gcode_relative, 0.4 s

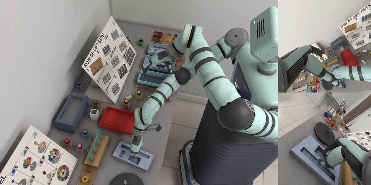R 559 161 43, 0 0 -100, 45 89 0, 8, tips 13 24 104, 13 54 105, 6 37 62. L 471 8 434, 0 0 -100, -100 0 0, 81, tips 13 10 103, 18 -89 104, 3 -90 105. Base. Camera 566 646 1142, -2 -61 -79, -100 4 0

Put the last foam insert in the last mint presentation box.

T1 G91 G1 X0.2 Y-0.3 Z-9.4 A0.0 B0.0 C0.0 S8.4
